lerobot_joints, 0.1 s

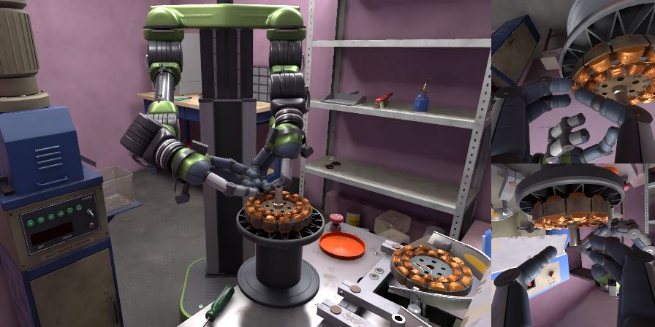R joints -6 52 56 54 -55 -158, 800 61 222, -3 93 -37, -100 -4 -1, 44, tips 0 -31 146, 12 30 147, -12 30 146. L joints -7 41 91 -4 -86 -139, 740 92 183, 19 -40 -90, 90 43 0, 3, tips 0 11 129, 12 -10 130, -12 -9 130. Torso joints 596. Camera 1413 36 480, -94 3 -33, 3 100 0
{"right_j1.pos": -6.3, "right_j2.pos": 52.1, "right_j3.pos": 55.9, "right_j4.pos": 54.1, "right_j5.pos": -54.9, "right_j6.pos": -158.2, "right_grip.pos": 35, "right_thumb_x.pos": 0.0, "right_thumb_y.pos": -30.9, "right_thumb_z.pos": 145.5, "right_index_x.pos": 11.5, "right_index_y.pos": 29.7, "right_index_z.pos": 146.5, "right_middle_x.pos": -11.5, "right_middle_y.pos": 30.0, "right_middle_z.pos": 146.4, "left_j1.pos": -7.3, "left_j2.pos": 41.5, "left_j3.pos": 91.2, "left_j4.pos": -3.7, "left_j5.pos": -86.1, "left_j6.pos": -139.1, "left_grip.pos": 2, "left_thumb_x.pos": 0.0, "left_thumb_y.pos": 10.5, "left_thumb_z.pos": 128.9, "left_index_x.pos": 11.5, "left_index_y.pos": -9.8, "left_index_z.pos": 130.2, "left_middle_x.pos": -11.5, "left_middle_y.pos": -9.5, "left_middle_z.pos": 130.3, "t1.pos": 596.0}

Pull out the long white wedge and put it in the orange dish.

{"right_j1.pos": -6.3, "right_j2.pos": 52.2, "right_j3.pos": 55.6, "right_j4.pos": 54.2, "right_j5.pos": -54.9, "right_j6.pos": -158.3, "right_grip.pos": 35, "right_thumb_x.pos": 0.0, "right_thumb_y.pos": -31.0, "right_thumb_z.pos": 145.5, "right_index_x.pos": 11.5, "right_index_y.pos": 30.7, "right_index_z.pos": 146.3, "right_middle_x.pos": -11.5, "right_middle_y.pos": 30.4, "right_middle_z.pos": 146.6, "left_j1.pos": -7.2, "left_j2.pos": 40.9, "left_j3.pos": 90.9, "left_j4.pos": -3.7, "left_j5.pos": -85.3, "left_j6.pos": -139.1, "left_grip.pos": 2, "left_thumb_x.pos": 0.0, "left_thumb_y.pos": 10.5, "left_thumb_z.pos": 129.5, "left_index_x.pos": 11.5, "left_index_y.pos": -9.9, "left_index_z.pos": 130.4, "left_middle_x.pos": -11.5, "left_middle_y.pos": -9.4, "left_middle_z.pos": 130.3, "t1.pos": 595.9}
